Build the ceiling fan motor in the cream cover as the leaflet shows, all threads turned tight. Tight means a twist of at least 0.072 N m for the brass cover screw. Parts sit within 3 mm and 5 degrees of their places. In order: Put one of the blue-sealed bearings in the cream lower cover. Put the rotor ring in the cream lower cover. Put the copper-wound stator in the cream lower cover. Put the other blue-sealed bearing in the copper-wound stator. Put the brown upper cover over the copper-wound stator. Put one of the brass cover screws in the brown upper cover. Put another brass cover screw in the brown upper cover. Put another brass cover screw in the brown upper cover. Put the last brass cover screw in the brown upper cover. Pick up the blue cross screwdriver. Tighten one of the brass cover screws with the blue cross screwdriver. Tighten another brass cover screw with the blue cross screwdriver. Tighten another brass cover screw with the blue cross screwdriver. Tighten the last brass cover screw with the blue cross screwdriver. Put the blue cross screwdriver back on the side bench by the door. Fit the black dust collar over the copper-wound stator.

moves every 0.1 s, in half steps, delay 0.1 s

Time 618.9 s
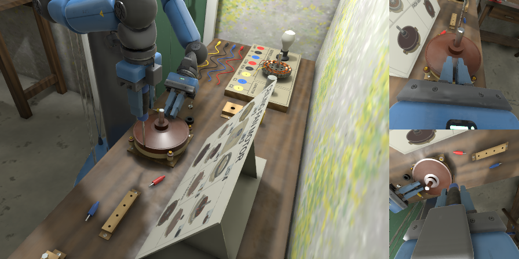C540 R474599381500600500462500408030e415558432 L487628413468549419407500536013e476558523

R539498497500392500500
R540500501500394500500
R538500505500394500500
R535500508500396500500
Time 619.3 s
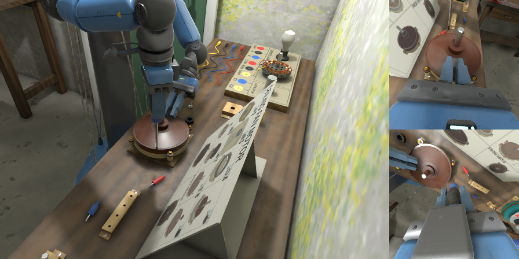C540 R483599380500600500541500409030e421555429 L487628413468549419407500536013e476558523

R531500509500406500500
R523500508500430500500
R515498505501454498500
R508498503501478498500
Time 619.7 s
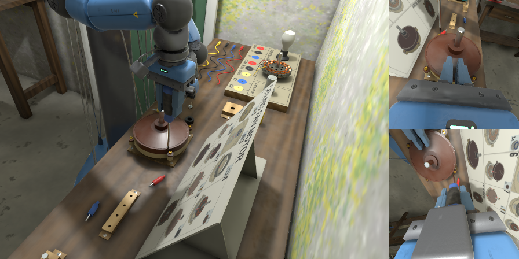C540 R489599382499600500590501456030e426553428 L487628413468549419407500536013e476558523

R502500501500494500500
hold
R498500499500500500500
hold
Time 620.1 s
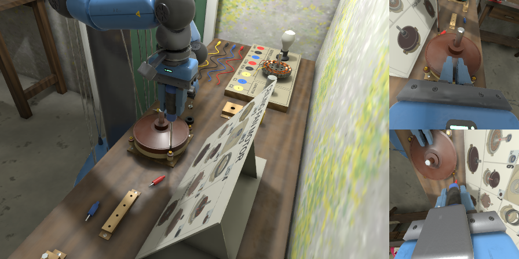C540 R490599383500600500594500465030e426552428 L487628413468549419407500536013e476558523

hold
R501504498
R501510496
R499514497
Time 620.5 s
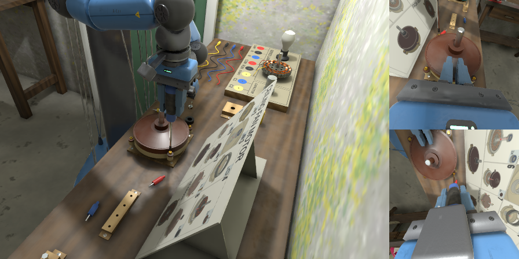C540 R490600383500600500594500465030e426553428 L487628413468549419407500536013e476558523

R499516497
R501512498
R501508498500508500500
R499506497500548500500
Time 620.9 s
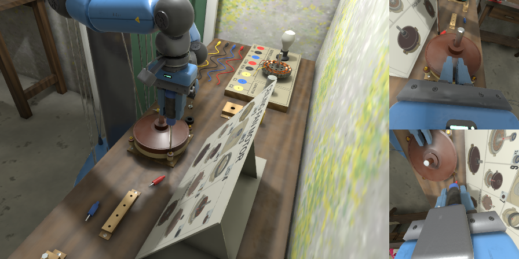C540 R490602383500600501593500464030e426553428 L487628413468549419407500536013e476558523

R499506497500584500500
R499506497500562500500
R501504498499522502500
hold
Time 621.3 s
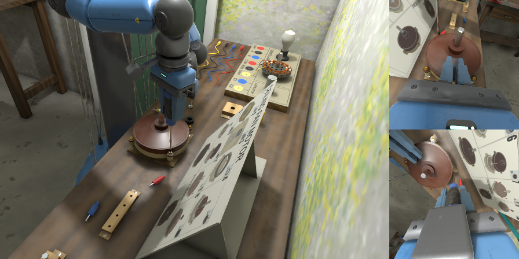C540 R490602382500600501571500429030e425553428 L487628413468549419407500536013e476558523

hold
R499504497500546500500
R499504497500592500500
R499504497500606500500
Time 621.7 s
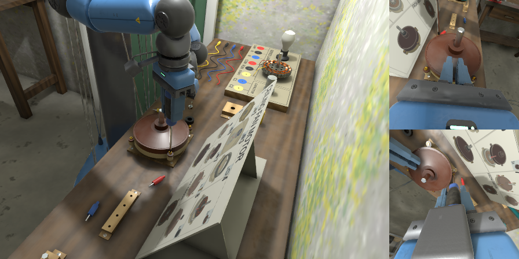C540 R490602382500600501552501414030e426552428 L487628413468549419407500536013e476559523

R499504497500608500500
R499504497500608500500
R498504499500608500500
R498504499500608500500
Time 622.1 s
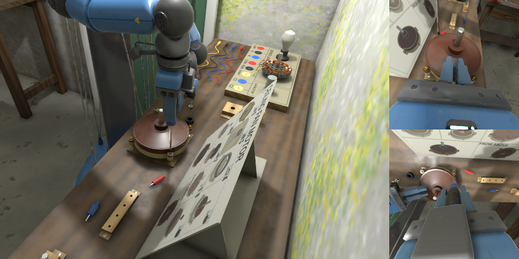C540 R490602382500600500473500404030e426553428 L487628413468549419407500536013e476559523

R498504499500610500500
R499504497500610500500
R499504497500608500500
R498506499500608500500
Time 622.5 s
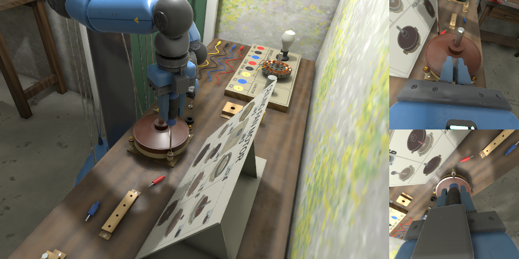C540 R490602382500600500411500454030e425553428 L487628413468549419407500536013e476559523

R498506499500608500500
R498504499500608500500
R498504499500610500500
R500506500500610500500
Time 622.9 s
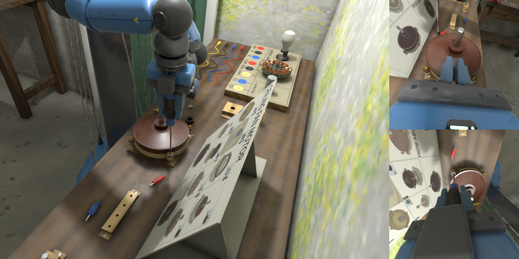C540 R490602382500600500406500533030e425553428 L487628413468549419407500536013e476559523

R500506500500608500500
R500504500500608500500
R500504500500608500500
R500504500500608500500
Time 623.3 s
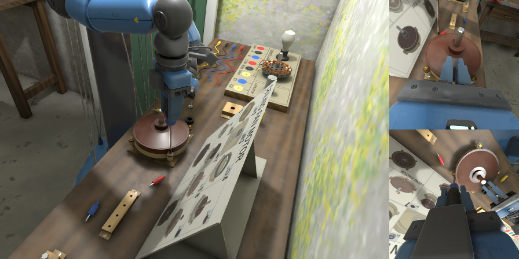C540 R490602383500600500460500592030e425553428 L487628413468549419407500536013e476559523

R500504500500602500500
R500496500500564500500
R501490498500514500500
R501490498500454500500
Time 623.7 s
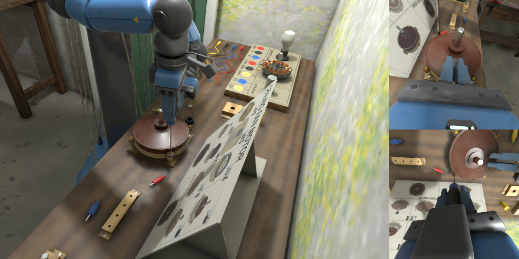C540 R490602383500600500517500599030e425553428 L487628413468549419407500536013e476559523

R499494497500408500500
R499498497500388500500
R501500498500384500500
R501500498500384500500
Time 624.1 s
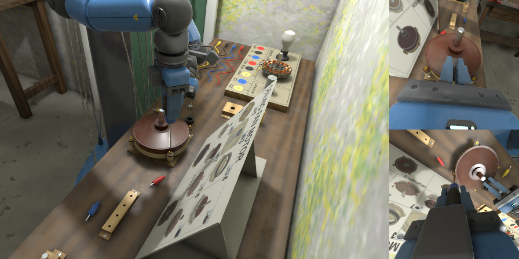C540 R489601382500600500450500587030e425553428 L487628413468549419407500536013e476558523

R501500496500384500500
R501500496500384500500
R501500498500384500500
R501500498500384500500
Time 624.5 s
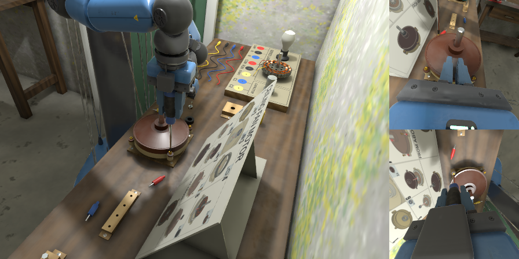C540 R490601382500600500401500517030e425553428 L487628413468549419407500536013e476558523

R501500498500384500500
R503500499500384500500
R503500499500384500500
R502498501500382500500
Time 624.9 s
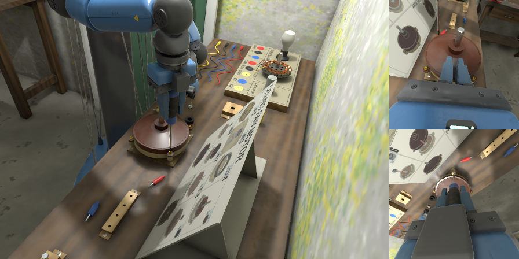C540 R490601382500600500425500434030e425553428 L487628413468549419407500536013e476558523

R500500500500384500500
R500500500500384500500
R500500500500384500500
R502500501500382500500
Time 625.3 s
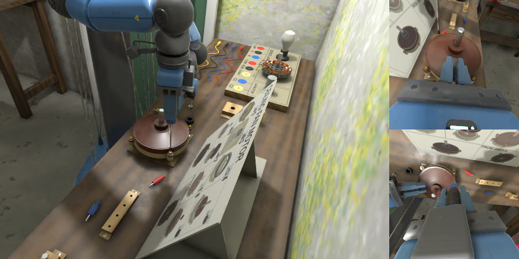C540 R490601382500600501504501400030e426553428 L487628413468549419407500536013e476558523

R502500501498382499500
R500500500498384499500
R500500500500384500500
R500500500500384500500
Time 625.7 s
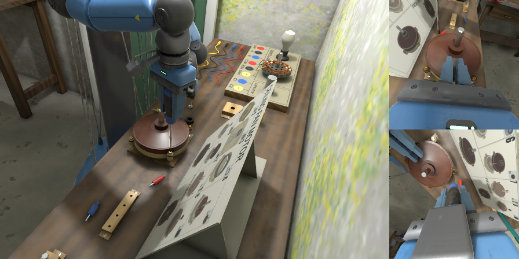C540 R490601382500600500580500440030e426553428 L487628413468549419407500536013e476558523

R500500500500392500500
R500500500500432500500
R500498500500476500500
hold
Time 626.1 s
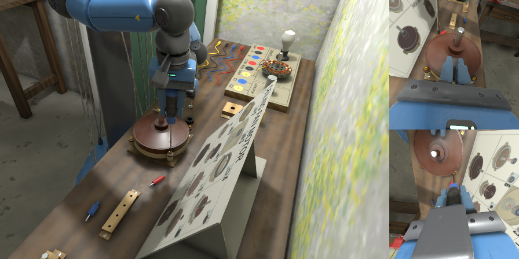C540 R490601383500600500600500499030e426553428 L487628413468549419407500536013e476558523

hold
R500508500
R500516500500508500500
R501512498500548500500
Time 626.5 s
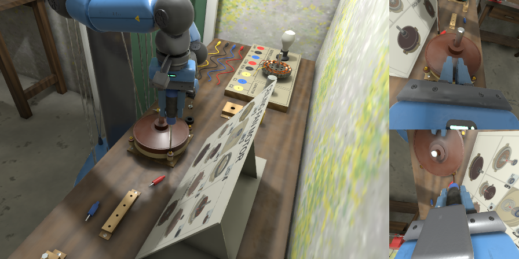C540 R490602383500600500600500498030e425553428 L487628413468549419407500536013e476558523

R501504498500594500500
R499504497500614500500
R499506496500616500500
R499504496502618501500
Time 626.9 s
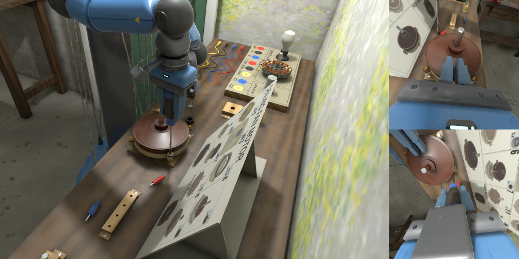C540 R490602383500600500577500436030e425553428 L487628413468549419407500536013e476558523

R499504497500618500500
R499504497500618500500
R499504497500618500500
R499504497502618501500
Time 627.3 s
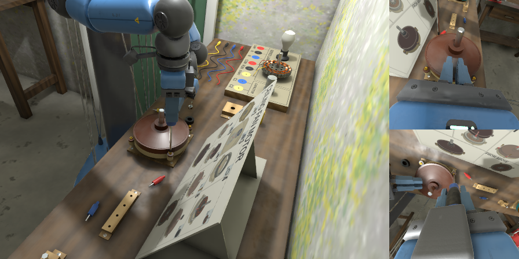C540 R490602382500600500498500400030e425553428 L487628413468549419407500536013e476558523

R499504497500618500500
R498504499500618500500
R498504499500618500500
R498504499502618501500
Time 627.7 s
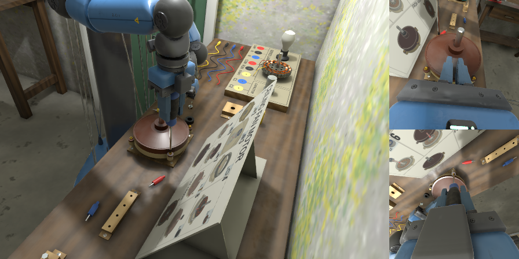C540 R490602382500600500421500438030e425553428 L487628413468549419407500536013e476559523

R498504499502618501500
R498504499500618500500
R498504499500618500500
R498506499500618500500
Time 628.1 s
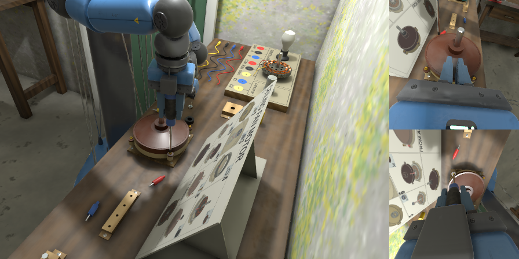C540 R490602382500600500402500522030e425553428 L487628413468549419407500536013e476558523

R500506500500618500500
R500504500500618500500
R500504500500618500500
R500504500500618500500
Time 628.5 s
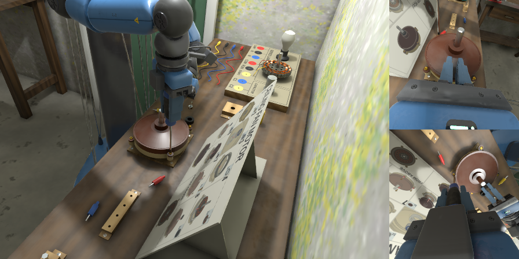C540 R490602382500600500456500590030e425553428 L487628413468549419407500536013e476559523

R500504500500610500500
R500496500500568500500
R500490500500518500500
R501490498500456500500
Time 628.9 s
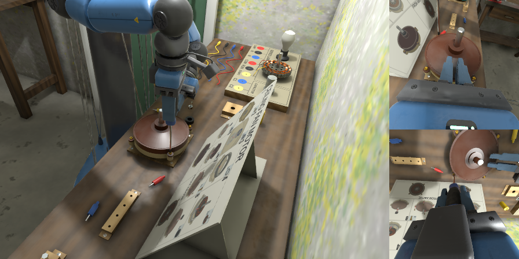C540 R490602383500600500516500599030e425553428 L487628413468549419407500536013e476559523

R499494497500408500500
R499498497500388500500
R501500498500384500500
R501500496500384500500
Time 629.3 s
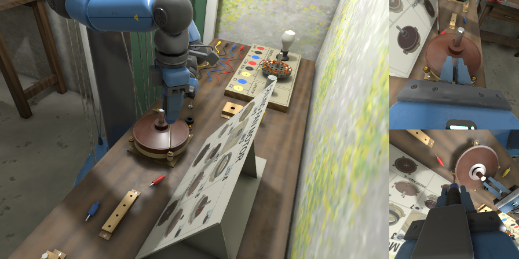C540 R489601383500600500451500587030e425553428 L487628413468549419407500536013e476558523

R501500496500384500500
R501500498500384500500
R501500498500384500500
R501500498500384500500
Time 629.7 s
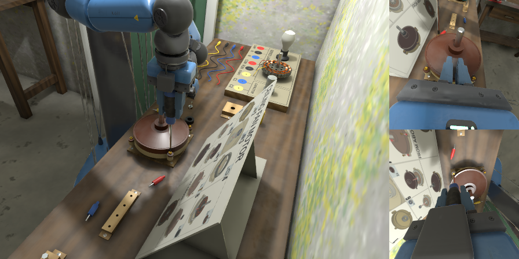C540 R490601382500600500401500517030e425553428 L487628413468549419407500536013e476558523

R501500498500384500500
R501500498500382500500
R503500499500382500500
R503500499500384500500
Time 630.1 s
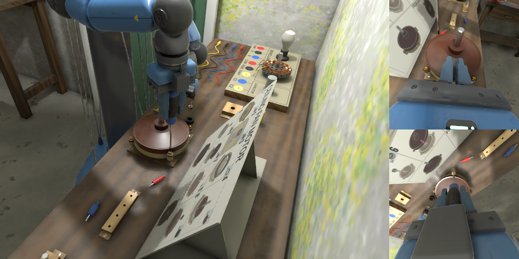C540 R490601382500600500425500434030e425553428 L487628413468549419407500536013e476558523

R500500500500384500500
R500500500500384500500
R500500500500384500500
R502498501500384500500
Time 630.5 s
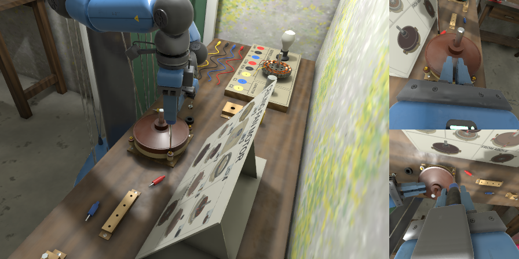C540 R490601382500600500504500400030e425553428 L487628413468549419407500536013e476558523

R502500501500384500500
R500500500498382499500
R500500500498382499500
R499500502500384500500
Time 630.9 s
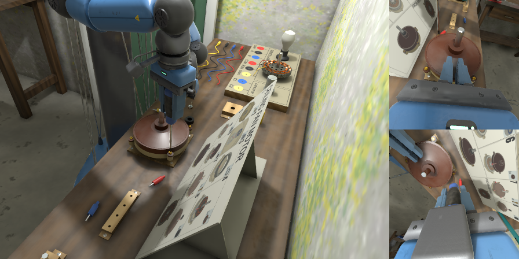C540 R490601382500600500580500440030e426553428 L487628413468549419407500536013e476558523

R500500500500392500500
R500500500500432500500
hold
hold
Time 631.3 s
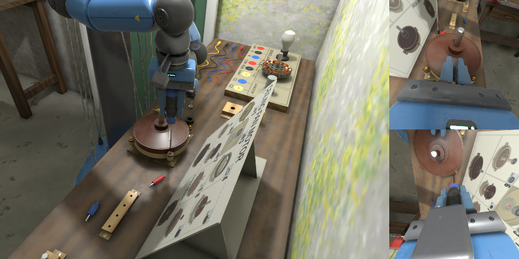C540 R490601383500600500600500499030e425553428 L487628413468549419407500536013e476558523

R501498498500500500500
hold
R501500498
R501508498
R501516498500508500500
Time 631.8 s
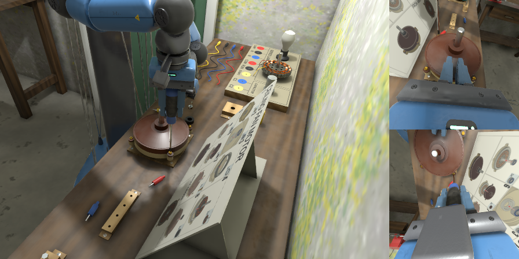C540 R490601383500600500600500499030e426553428 L487628413468549419407500536013e476558523

R501512498500550500500
R501506498500592500500
R499504497500612500500
R499504497500618500500
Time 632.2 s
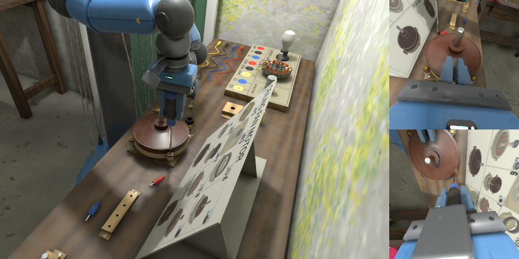C540 R490603382500600500593500464030e426552428 L487628413468549419407500536013e476558523

R499504497500618500500
R499504497500618500500
R499504497500618500500
R499504497500618500500
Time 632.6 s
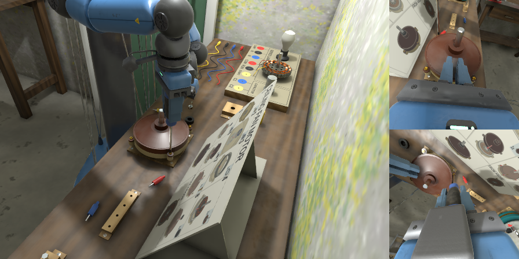C540 R490603382500600500531500405030e425553428 L487628413468549419407500536013e476558523

R499504497500618500500
R499504497500618500500
R499504497500618500500
R498504499500618500500
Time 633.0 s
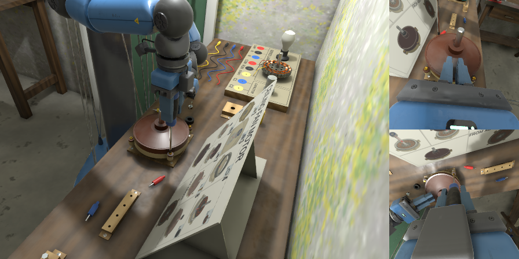C540 R490603382500600500446500416030e425553428 L487628413468549419407500536013e476559523

R498504499500618500500
R498504499500618500500
R498504499500618500500
R498504499500618500500
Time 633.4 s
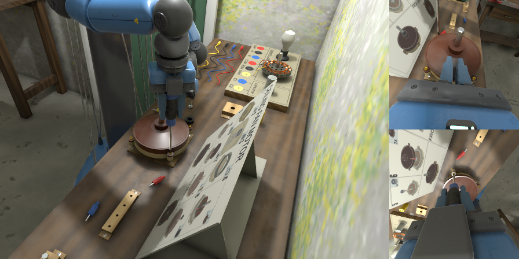C540 R490603382500600500401500489030e425553428 L487628413468549419407500536013e476559523

R500504500500618500500
R500504500500618500500
R500504500500618500500
R500504500500618500500
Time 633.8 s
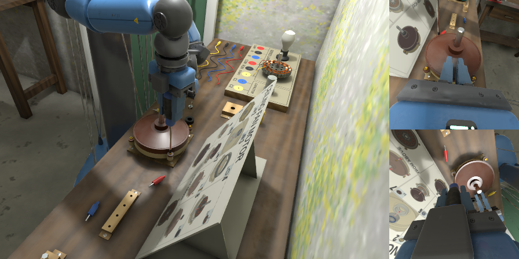C540 R490603382500600500429500570030e425553428 L487628413468549419407500536013e476559523

R500504500500618500500
R500504500500608500500
R500496500500568500500
R501490498500518500500
